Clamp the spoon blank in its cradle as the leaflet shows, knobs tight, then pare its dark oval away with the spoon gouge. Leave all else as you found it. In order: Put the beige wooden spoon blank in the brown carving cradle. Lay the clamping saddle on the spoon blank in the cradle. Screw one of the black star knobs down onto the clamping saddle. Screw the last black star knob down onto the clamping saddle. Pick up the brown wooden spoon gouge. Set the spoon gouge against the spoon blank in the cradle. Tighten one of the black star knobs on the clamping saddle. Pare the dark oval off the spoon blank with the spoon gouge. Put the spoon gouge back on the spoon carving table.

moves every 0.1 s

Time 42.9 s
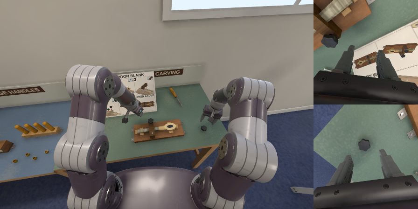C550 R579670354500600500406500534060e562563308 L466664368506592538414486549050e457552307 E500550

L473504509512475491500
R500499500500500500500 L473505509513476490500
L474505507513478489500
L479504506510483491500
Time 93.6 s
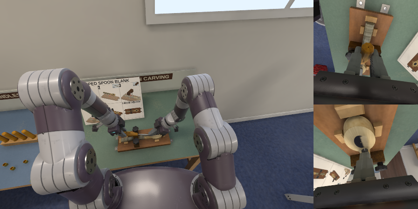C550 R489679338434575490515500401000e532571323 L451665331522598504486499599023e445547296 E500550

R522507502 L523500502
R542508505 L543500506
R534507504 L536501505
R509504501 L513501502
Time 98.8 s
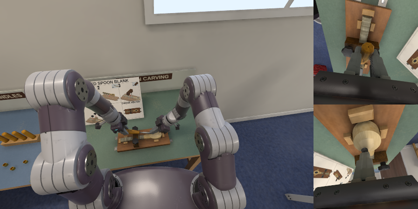C550 R489678341434575490515500401000e533571323 L452665334522598504486499599023e445548297 E500550

R492506496 L492501496
R522508502 L521500501
R540509505 L540500505
R532507504 L534501505
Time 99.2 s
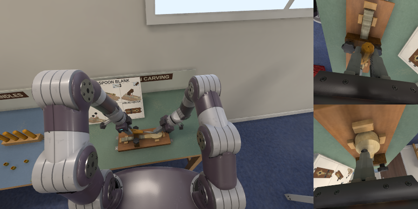C550 R498679343434574491515501401000e538572326 L461665336520598505485498599023e449548298 E500550

R510505500 L513501502
R479500494 L483500495
R459495489 L463499491
R467500491 L470500492
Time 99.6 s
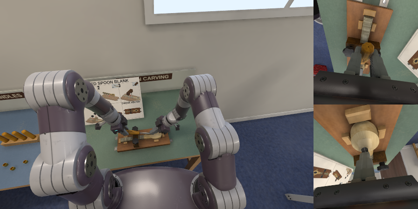C550 R489678340434575490515500401000e533571323 L452665333522598504486499599023e446548296 E500550

R492506496 L491501496
R524509502 L522500502
R542509506 L543500506
R534507505 L537501505
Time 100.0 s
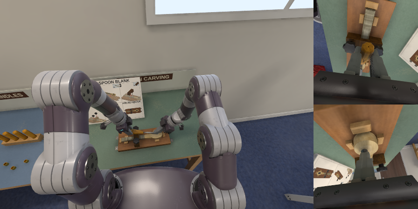C550 R499679342433574491515501401000e538572326 L461665335520598505485498599023e450548298 E500550

R510505501 L513501502
R479500494 L482500496
R458495489 L462499491
R465500491 L468500491
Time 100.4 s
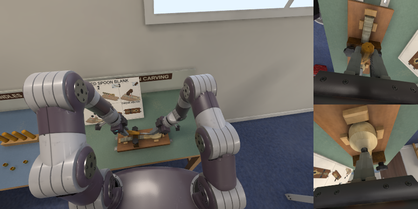C550 R489678339434575490515500401000e533571323 L452665333522598504486499599023e446548296 E500550

R491506496 L491501496
R524509502 L522501502
R543509506 L543500506
R535508505 L537501505
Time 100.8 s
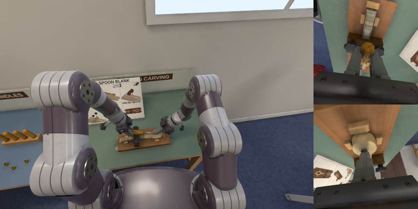C550 R499679341434574491515501401000e538572325 L461665335520598505485498599023e450548297 E500550

R511505501 L514501501
R479500494 L482501495
R458495489 L461499491
R465500491 L468500492
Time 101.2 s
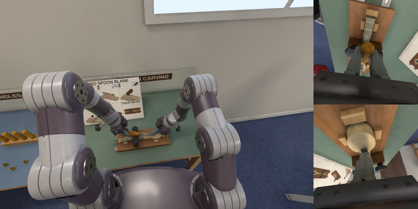C550 R489678338434575490515500401000e533570323 L452665332522598504486499599023e446548295 E500550

R491506496 L491501496
R523508502 L523501502
R542509506e515507506 L543500506e521499509
R535507505e523506508 L537501505e513499506
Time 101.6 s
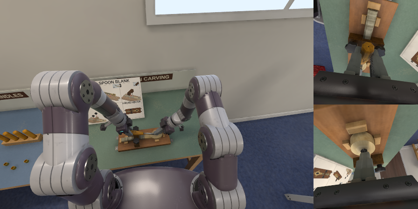C550 R499680341434575491515501401000e538572325 L461666334519598505485498599023e450548297 E500550

R512505501e508504505 L514501501e504502504
R480500495 L483500496
R459495490 L463499491
R467500491 L470500492
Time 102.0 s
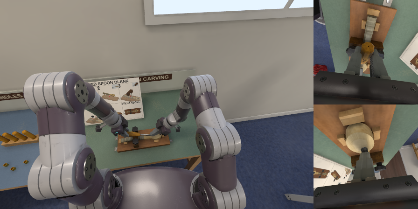C550 R489679338434575490515500401000e533571323 L453666331522598504486499599023e446548295 E500550

R488507495 L488501495
R501508498
hold
hold
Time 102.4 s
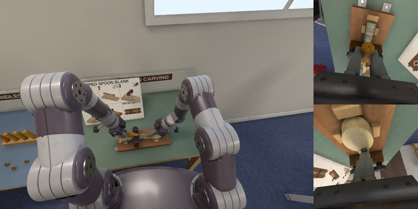C550 R488680338434574491515501401000e531572324 L452666331521598504485499599023e445548296 E500550

hold
R521507502 L522501503
R538508505 L540500505
R531507504 L533500504
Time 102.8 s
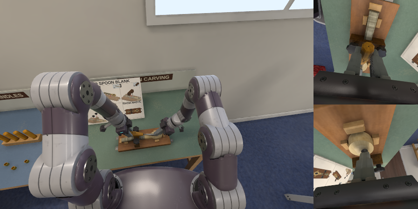C550 R499680340434574491515501401000e538572325 L461666333519598505485498599023e450548297 E500550

R512505501 L514500501
R484500495 L487500496
R466495491 L469499492
R472500492 L474500493
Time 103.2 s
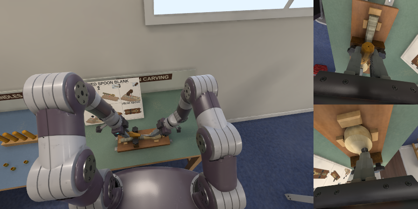C550 R491679337434575490515500401000e534571323 L454666330522598504486499599023e446548295 E500550

R492507496 L492501496
R517508501 L517500501
R532509504 L532500504
R526508504 L528501504
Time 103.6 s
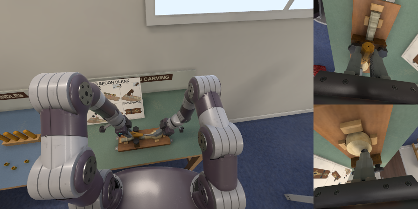C550 R498680339434574491515501401000e538572325 L460666332520598505485498599023e449548296 E500550

R509506501 L511501502
R485500497 L487501498
R468495494 L471499495
R473499495 L476500495
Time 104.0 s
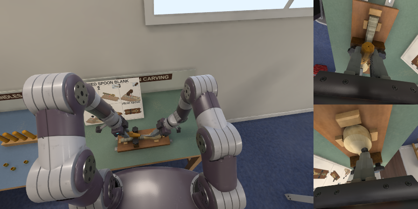C550 R490679337434575490515500401000e533571322 L454666330522598504486499599023e446548294 E500550

R494506498 L493501497
R518508502 L517500501
R532509504 L532500504
R526507503 L528501504
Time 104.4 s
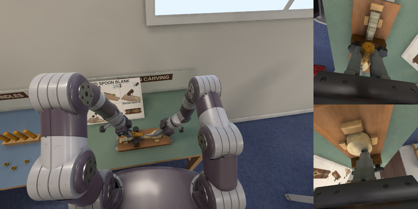C550 R498680339434574491515501401000e538572325 L460666332520598505485498599023e449548296 E500550

R508505501 L511501502
R482500498 L485501499
R464495497 L467500497
R470500497 L473500497
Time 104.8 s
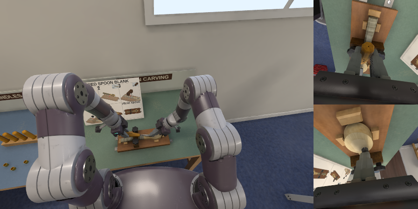C550 R489679337434575490515500401000e533571323 L453666331522598504486499599023e446549295 E500550

R493507498 L492500499
R522509501 L521500502
R540509504 L540500505
R532507504 L534501505
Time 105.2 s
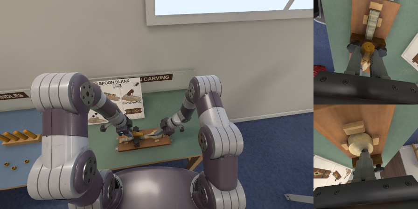C550 R499680340434574491515501401000e538572325 L462666333520598505485498599023e450548296 E500550

R510505502 L513501502
R479500498 L482500499
R458495496 L462500497
R466500496 L468500497
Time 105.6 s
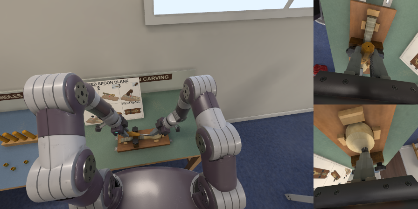C550 R489679338434575490515500401000e533571323 L453666331522598504486499599023e446549295 E500550

R491507498 L491501498
R524509502 L522500502
R543509506 L542500506
R534508505 L536501506
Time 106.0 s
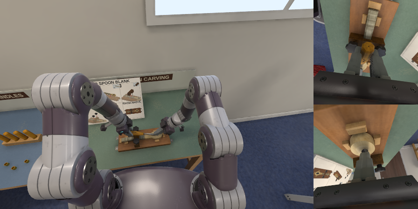C550 R499680341434574491515501401000e538573325 L462666334520598505485498599023e450549297 E500550

R510505502 L513501502
R479500498 L482500498
R458495495 L461499497
R465500496 L468500497
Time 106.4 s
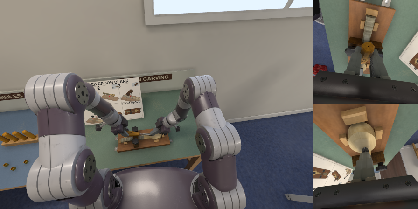C550 R489679339434575490515500401000e533572323 L452666332522598504486499599023e446549295 E500550

R491506498 L490501498
R524508502 L523501502
R543509505 L543500506
R535508505 L537501505
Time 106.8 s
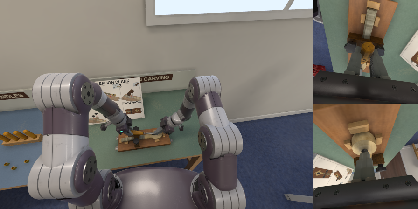C550 R499680341434574491515501401000e538573325 L462666335520598505485498599023e450549297 E500550

R511506501 L514501502
R478500498 L481500499
R457495495 L460500497
R466500496 L468500496
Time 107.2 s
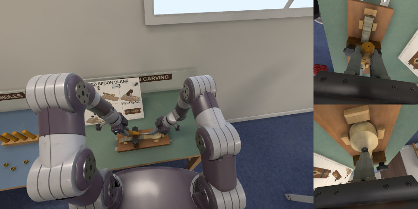C550 R489679340434575490515500401000e533572323 L452666333522598504486499599023e446549296 E500550

R488506497 L487501497
R502508498
hold
hold
